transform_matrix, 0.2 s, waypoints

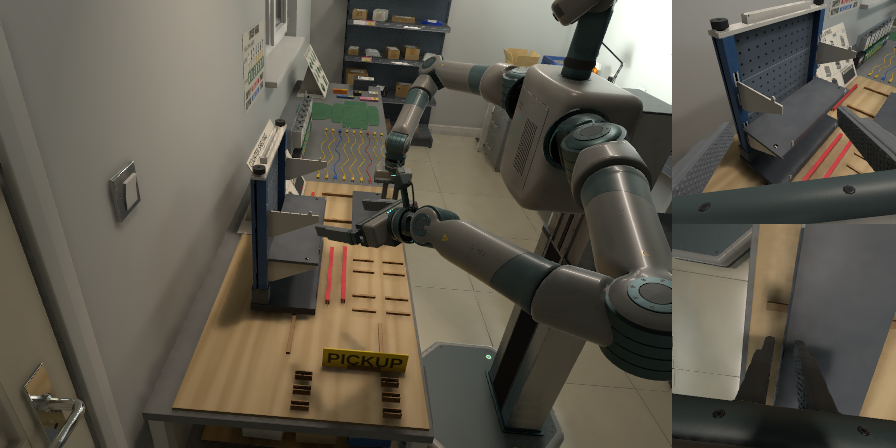R 385 -371 53, 0 0 -100, 100 2 0, 24. L 542 218 356, 61 -69 -39, -70 -70 13, 128. Base. Camera 550 1064 861, 1 -85 -53, -100 -6 7
right matrix: -0.018 1.000 0.000 0.385 1.000 0.018 0.000 -0.371 0.000 0.000 -1.000 0.053; gripper: 0.024
left matrix: 0.366 -0.705 0.608 0.542 -0.195 -0.697 -0.690 0.218 0.910 0.134 -0.393 0.356; gripper: 0.128
base: 0.000 0.000 0.000

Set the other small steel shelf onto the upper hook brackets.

right matrix: -0.018 1.000 0.000 0.385 1.000 0.018 0.000 -0.371 0.000 0.000 -1.000 0.042
left matrix: 0.366 -0.705 0.608 0.542 -0.195 -0.697 -0.691 0.218 0.910 0.134 -0.392 0.356
